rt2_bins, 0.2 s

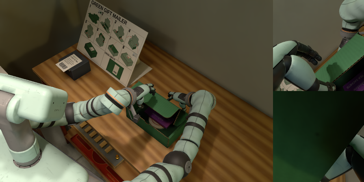R 647 -118 884, 20 15 -97, 13 98 17, 80, tips 13 -7 104, 17 85 105, 3 85 105. L 483 -65 1057, 37 -3 -93, -93 9 -37, 51, tips 13 -8 104, 17 -71 105, 4 -71 105. Base. Camera -62 -415 1865, 52 38 -76, 58 -81 -1

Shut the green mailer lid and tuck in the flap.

0 127 127 128 128 128 123 3 128 128 128 128 128 128 128 128 128 157 125 130 129 139 124 94 128 128 128 128 128 128 128 128 128 128 128 128
